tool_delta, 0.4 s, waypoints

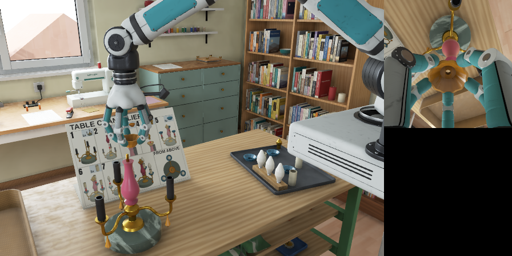R -170 314 797, 1 100 0, -76 1 -65, 50, tips 0 -34 146, 32 -11 146, 20 27 146, -19 26 146, -32 -10 146. Base. Camera 628, 0 34 94, 100 1 0

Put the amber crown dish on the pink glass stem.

R499514512499500500485t500515494i479508491m490481491r512483491l519506492 B500500500
